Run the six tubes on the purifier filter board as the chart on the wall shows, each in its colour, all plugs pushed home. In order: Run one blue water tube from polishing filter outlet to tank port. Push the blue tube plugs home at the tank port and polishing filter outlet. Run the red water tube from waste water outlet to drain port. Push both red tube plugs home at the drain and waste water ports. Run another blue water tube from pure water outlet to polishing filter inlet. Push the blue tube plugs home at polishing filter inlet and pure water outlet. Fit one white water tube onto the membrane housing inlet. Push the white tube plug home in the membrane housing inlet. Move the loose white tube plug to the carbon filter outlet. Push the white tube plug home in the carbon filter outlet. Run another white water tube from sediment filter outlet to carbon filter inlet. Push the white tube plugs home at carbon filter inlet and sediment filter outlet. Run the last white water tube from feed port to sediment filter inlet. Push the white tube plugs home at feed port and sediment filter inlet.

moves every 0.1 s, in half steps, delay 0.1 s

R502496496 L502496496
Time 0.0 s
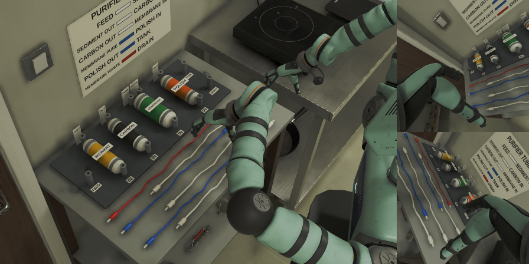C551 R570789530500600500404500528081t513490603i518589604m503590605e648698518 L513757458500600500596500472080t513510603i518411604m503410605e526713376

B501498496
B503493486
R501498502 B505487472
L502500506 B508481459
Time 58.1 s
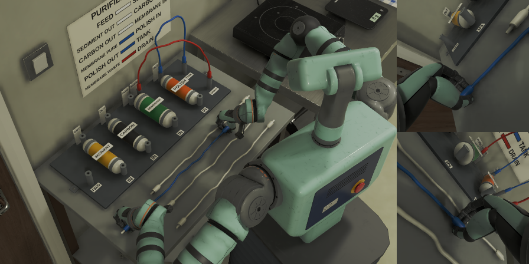C551 R529843532504600508423498564014t513528603i518555605m503554605e583744545 L450843438492600495577502436016t513474604i518445605m503444605e480781354

Lt500498501i500503500m500505500
Ri500494499
Rm500496499 Lt500496500i500504500m500505500
Rt500508498 Lt500501500i500504500m500500499
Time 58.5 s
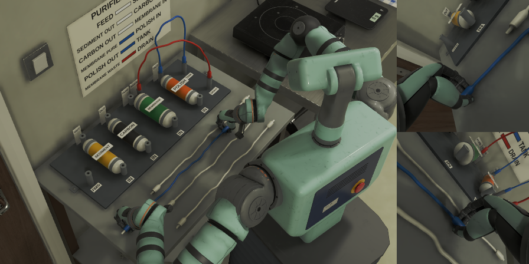C551 R529843532504600508423498564011t513530603i518553605m503553605e583744545 L451843438493600495577502436013t512473605i518447605m503448605e480780354

Ri499493498 Lt500497499i500501500m500501499
Lt501492498i500503499m500502499
Lt501487496i500505498m500504499
Li500506498
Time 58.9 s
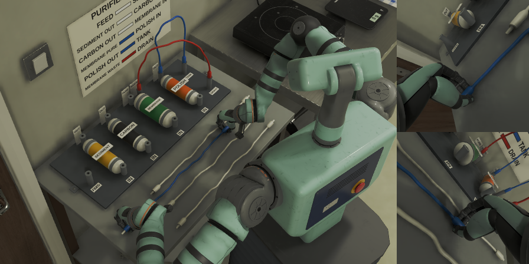C551 R529843532504600508423498564011t513530604i517553605m503553605e583744545 L451843438493600494577502436012t512473604i518448605m503448605e480781354

Rt501509497m500495498 Lt501487496m500504499
Li499506498
hold
Lm500505498
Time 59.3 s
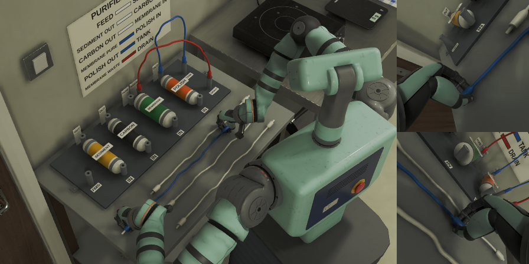C551 R529843532504600508423498564011t513530604i517553605m503553605e583744545 L451843438493600495577502436010t512472604i518449605m503449605e480781354

R504496499 L500496500500498500500
R502480499495502504500 L501480502506496498500
R499458496491504511500 L504458505514494495500
R504438499483508524500 L502436516529490492500
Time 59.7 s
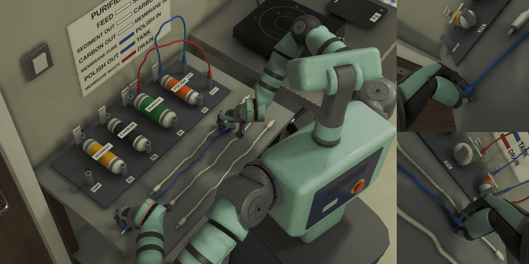C551 R528841532502600505424498565011t513530604i517553605m503552605e586741546 L450841438494600498578503438010t512471604i517448605m503449605e480778352

R509428506474510536500e586478534 L495426528541484488500
R513434511470512541500e605496536 L491432536547482486500
R512444513469512542500e619530532 L486442539548482485500
R512452516470512541500 L482450547547482486500
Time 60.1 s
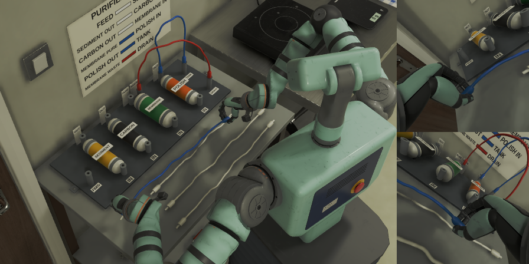C551 R529827533475596488431491572011t513530604i517553605m503552605e608741553 L449827446503596528586512450010t512471604i517448605m503449605e484779350

R512456516470514541500e609552510 L481456553547482486500
R509460516469514542500e610564502 L482460557548482485500
R510462517470512544500e606578490 L482462564548482485500
R508466519470512544500e594586479 L485466572548482485500
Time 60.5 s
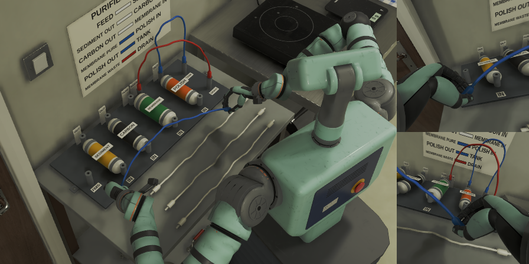C551 R529817536446579471442489580011t513530604i517553605m503552605e630754554 L444817459507580560593516468010t512471604i517448605m503449605e487792356

R506470518470514544500e578592471 L487470581547482486500
R498474518470514541500e563600464 L491474593547482486500
R491480519470512541500e547608456 L492478605547482486500
R484484519474512539500e530612449 L497482613542482487500
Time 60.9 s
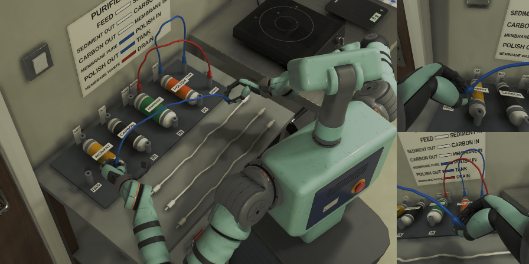C551 R529810539423551463453492588011t513530604i517553605m503552605e644774547 L441810479505552585598513486010t512471604i517448605m503449605e492813377

R480488520476512535500e511612443 L501486615538484488500
R477490519479510532500e496602444 L504490615535486490500
R475492520481510528500t499509497m501496499e484588447 L505492617529488492500e542528637
R470496524485508521500e472570458 L509494619523490494500e519508619
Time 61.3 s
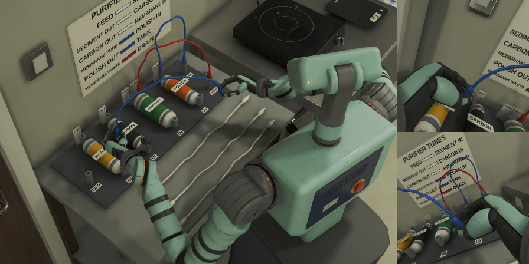C551 R523807544410524463461497592010t513530604i517553605m503552605e644794536 L441807506499526596600505500010t512471604i517448605m503449605e502823407

R464496526489506515500e463552470 L511496618516492496500e498490603
R461496528494504512500e456534483 L511498618510494497500e485480595
R461498531496502508500e454522491 L513500617506496498500e475470592
R460504534496502505500 L511506615503498498500t501489496i500507497e479464594
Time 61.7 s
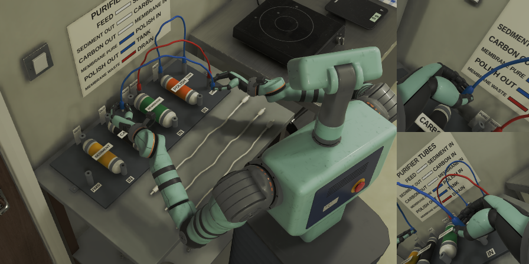C551 R515807551407511464464500593011t512530604i517553605m504553605e635802532 L443806533495515599600501505010t512471604i517448605m503449605e499819429

R461508535498502504500 L508510610503498498500e498460600
R472514530 L506516587e513464587
R482518523 L506520560e516470563
R491510509 L504512526
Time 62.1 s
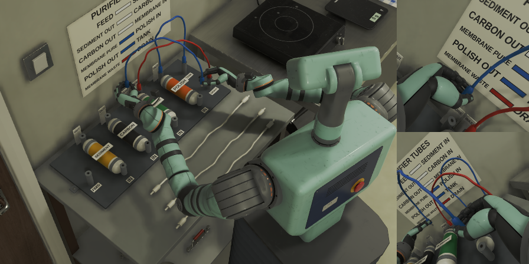C551 R508810558407509465465500594011t512530604i517553605m504553605e626804532 L445809555495513599600500505010t512472604i517449604m503449605e501812447

R499500498 L500502503
hold
hold
hold
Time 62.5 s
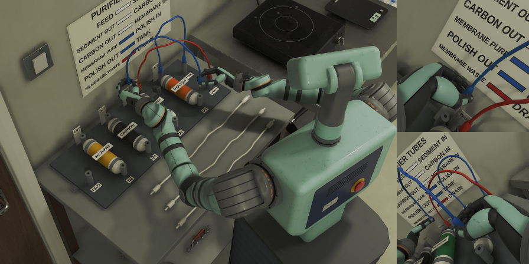C551 R507811559407509465465500594011t512530604i517553605m504553605e626804532 L445811557494513599600500506010t512472604i517449604m503449605e501811448

R500498500
hold
hold
L499496496
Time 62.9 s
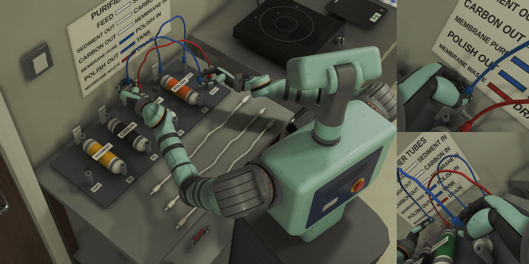C551 R507811559407509465465500594011t512530604i517553605m504553605e626804532 L445811557494513599600500506010t512472604i517449604m503449605e501811448

hold
Rt501509497
hold
R502508496503500500500 L500508497501500504500
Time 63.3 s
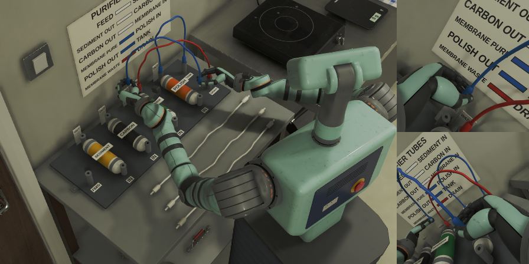C551 R507811559407509465465500594011t512530604i517553605m504553605e626804532 L445811557494513599600500506010t512472604i517449604m503449605e501811448

R503528493507500503500 L504530495501500509500
R503540490508500504500 L505542494500502510500e517502507
R503542490507502503500 L505540496e509500506
R501532494 L502530496e505498506
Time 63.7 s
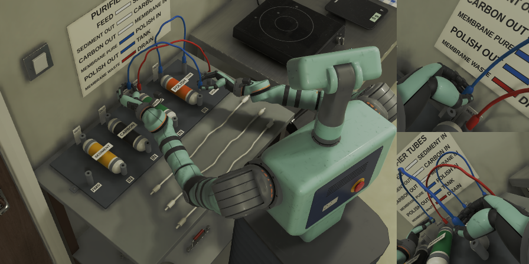C551 R508818558407509466465495594011t513530604i517553605m504553605e624810525 L446818557494513599600506505010t512472604i517449604m503449605e504812449

R500518497 L502518496e502496506
R500508497 L502506499e501496504
R500504497 L500502497
R499500498 L500500497
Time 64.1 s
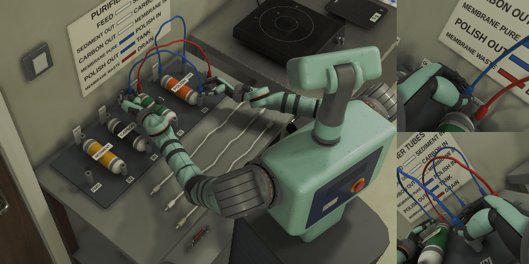C551 R507823558406509466466495594011t513530604i517553605m504553605e623812522 L446822557494513599600506505010t512472604i517449604m503449605e505812450

R499498498 L499498498t500489497i500507498m501505498
R499500498 L500500497
R503500498 L502500496
R503500498 L502500496
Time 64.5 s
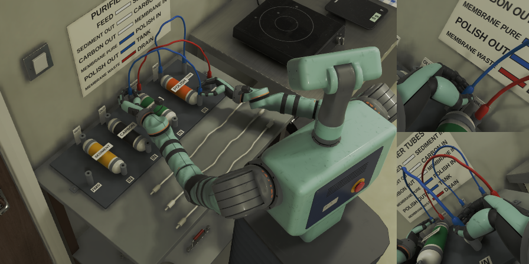C551 R507823558406509466466495594011t513530604i517553605m504553605e623812522 L446823557494513599600506505010t513472604i518449605m504449605e505812450

R502502499 L502502496e504498505
R499502498 L500502497e505498506
R499500498 Le501498504
hold
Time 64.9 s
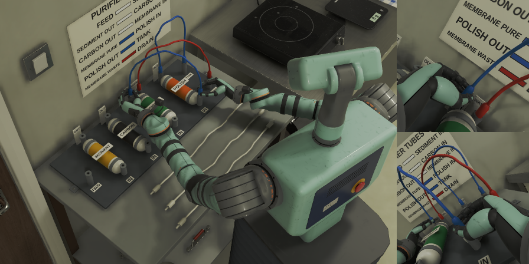C551 R508824558406509466466494594011t513530604i517553605m504553605e622813522 L446823556494513599600506505010t513471604i518448605m504449605e505812450

hold
hold
hold
hold
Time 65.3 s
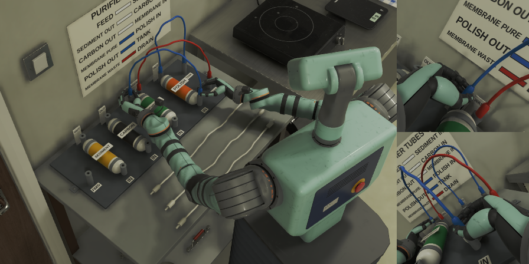C551 R508824558406509466466494594011t513530604i517553605m504553605e622812522 L446823556494513599600506505010t513471604i518448605m504449605e505812450

Rt501512496i500492498m500494498 Lt499486495i499509497m500506498
R497502500t502520491i500486495m500491496 L497502500498500501500t500478490i499514494m500509496
R497504500t502522490i500485494m500490496 L498504501497500500500t501476490i499516494
R500506497t501523490i499484494 L500504497497500500500t500476490m500509496
R505506496 L503506493497500500500
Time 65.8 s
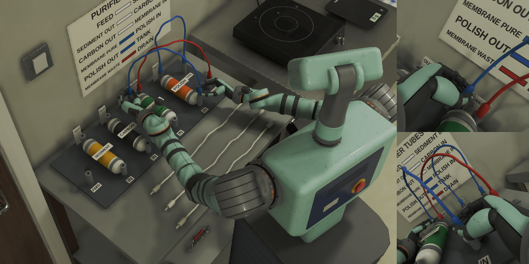C551 R507824558406509466466494594009t514530603i519552605m504552605e622813521 L446824557494514599600506505009t514470604i518449605m504449605e505811451

R502508499 L500508497497500500500i498516493
R497510500m500490495 L497508502496500501500m501510495e488496501
R496508498 L497508500494500499500e487496499
R499508498 L499508498e490500497
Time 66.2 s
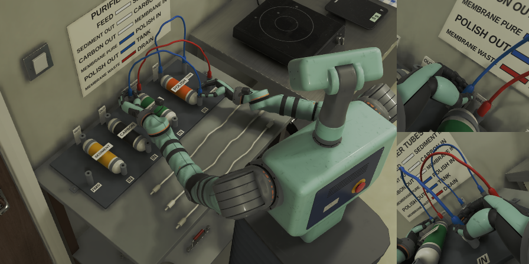C551 R507825558406508466466494594009t514531603i518553605m503552605e621813521 L446825557494516599600507505009t514470604i516449605m504449605e504811451

hold
L500508500
hold
hold
R500502500t500511496i499491497m500495498 L499504498t498488496i501509497m499505498
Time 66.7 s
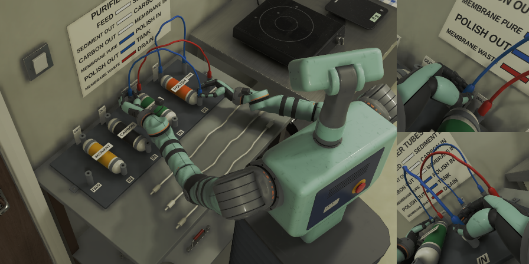C551 R507825558406508466466494594009t514531603i518553605m503552605e621813521 L446825557494517598600507505009t515470604i516449605m505449605e504811450

R500498500500498497500t499500500i500499500m500499500 L497500500497500500500t500501500i500501500m500501500
R499494498503498488500t500499500i500501500m500501500 L496494501488506501500i500499500m500499500
R497488500508498477500t500499500i500502500m500502500 L496486501478512504500t500501500i499498500m501498500
R498484497511498467500t500499500i500502500m500502500 L497480500469520505500t500501500i499497500m500497500
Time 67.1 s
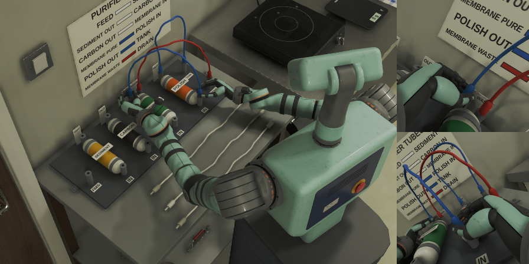C551 R507825558407515466465495593013t514529604i518554605m503553605e624809527 L445825557497523597600507501012t515473605i516448605m504449605e500811448

R499480496515498462500t500498500i500503500m500503500 L499482498464524504500t500502500i500497500m500497500
R499480496515496459500t500493500i500504500m500504500 L500482497461524504500t499508499i500494500m500492500
R499482498512496459500t499493500m500504500 L499482498459524505500t498507500i501496501m499491501
R498484501512498459500t499494500 L498484501460526506500t498505500i501497500m499495500
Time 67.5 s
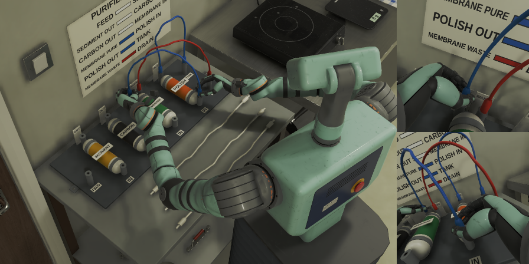C551 R507823558416544467462495592020t514525604i518558605m503557605e623787544 L445822557510548587598509483021t514477604i516443605m505443605e481803443

R498482501515498459500e457384550 L497482500460526506500i501499500m499499500
R499482498515496459500e451388538 L499480498461524504500
R498482497514496458500t499503500i500497500m500497500 L499480498462524505500t500496500i501502500m500502500
R498484497512498462500i500498500m501498500 L500484500466522505500i501504500m500504500
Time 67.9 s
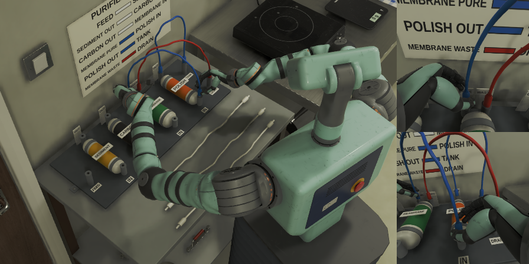C551 R507820559434570472459498591026t513520604i518559605m503559605e614764553 L445820557522571566593505464026t513480604i517441605m503441605e470790446

R498486497511498470500t500512497i499492498m501496498 L500486500472518503500t500495500m500504500
R499490496506498484500t500503500i500496500m500496500 L500488500484510502500t500495500i500504500m500504500
Rt500502501i500496500m500496500 Li500504500m500504500
Ri500498501m500497501 Lt500496500i500504500m500504500
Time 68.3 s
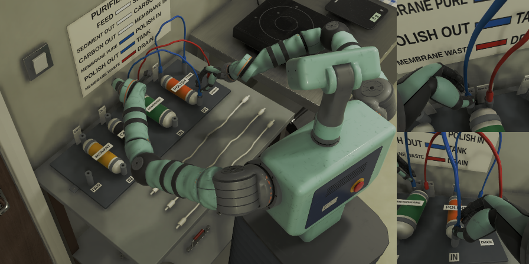C551 R507819559448582476458500591014t513528603i518553605m504554605e609756553 L445819557527582551588500453016t513474605i518446605m504445605e469784450

Rt500501501i500496500m500496500 Lt500496500i500504500m500505500
Rt500504500i500496500m500495500 L503496498t500496500i500504500m500505500
Rt500505500i500495500m500495500 Lt499496500i500504500m500505500
R502498499t500505500i500495500m500495500 Lt499496500i500505500m500505500
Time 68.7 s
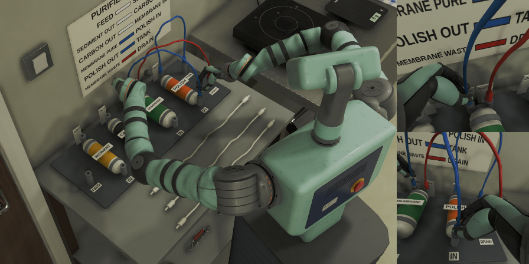C551 R507819558448582476458500591008t513529605i518549605m504550605e609756553 L445819557527582551588500453007t513470605i518451605m504451605e469784450

Rt500505500i500495500m500501500 Lt500495500i500505500m499500500
Rt500500499i500494500 Lt500500499i500505500m500500499
Rt500500499i500494499 Li500506499m500500499
Ri500493498 Li500507499
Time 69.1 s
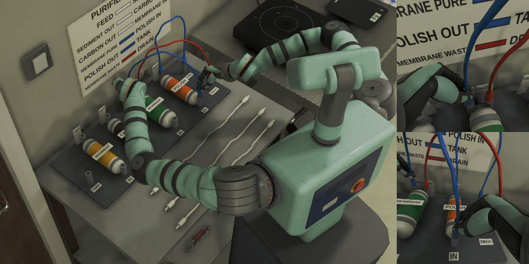C551 R507819558448582476458500591006t513529605i518545606m504549605e609756553 L445818557526582551588500453004t513469605i518455606m503452605e469784450

Rt500508498i499495498m500498499
Rt501510498i499494498m500497499 Lt500499500i499503499
Ri499495498 Lt500492498i499504498m500502499
Lt500490497
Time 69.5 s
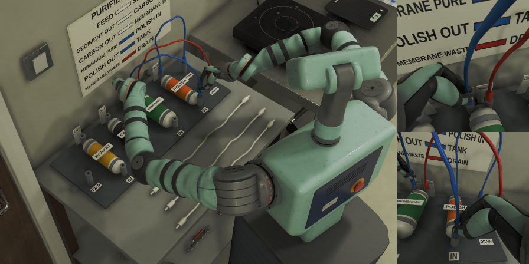C551 R507819558448582476458500591004t513530605i518544606m504548605e609756553 L445818557527582551588500453004t513472605i518458605m503452605e469784450

Ri499494498 L502500499t500492498
R499506498 L500504500
R497512500 L500512500
R498518501t500509497 L498518501
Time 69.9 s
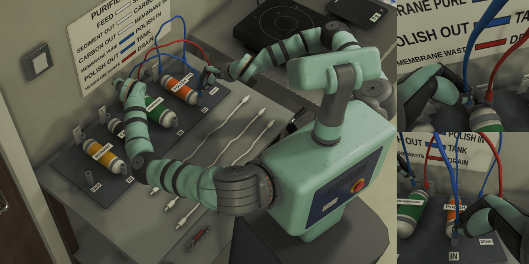C551 R507819558447582476458500591004t513530605i518544606m503548605e608757553 L445819557526582551588501453002t513469604i519457605m503452605e469784450

R498524501 L496524501t500494498
R497528502 L497528502
R496532505i499493497 L496530505497500500500t499493498
Rt499510497i499491496m500498499 L496528505t499492498i498505498
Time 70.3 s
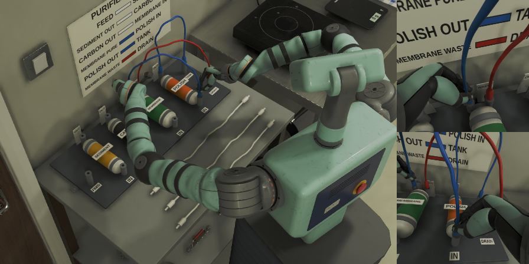C551 R507820558447581476458499591005t515531605i518547607m503548605e608759553 L445821557526581552588501453003t515470604i519457605m503452605e470784452

R495522504t498511497i499488496m500497499 Lt498491497i498506498m501503499
Rt498513496 Lt497489496i498507497
R497512500500500497500t498515495i498488496m500498499 Lt497488496i499507497m500503499
hold
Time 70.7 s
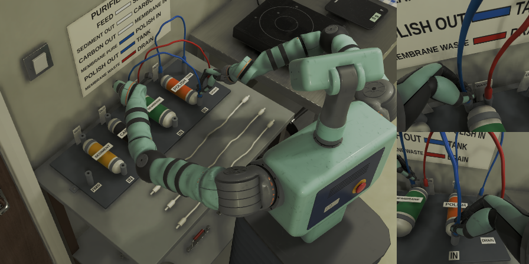C551 R507822559447581476458500591005t517529605i519545607m503547604e608759553 L445822558526582551588501453003t517470604i517457605m504452604e471784452

Rt498517494i497487495m500497499 Lt497486495i500509496m500504499
R497510500t498513496i498490496 Lt498489496i500507497m500503499
R500500497t499504499i500497499m500499500 L498504497t499496499i500502499m500501500
R502488496t501499500i501500500m500501500 L500498497t500501500i499499500m500499500
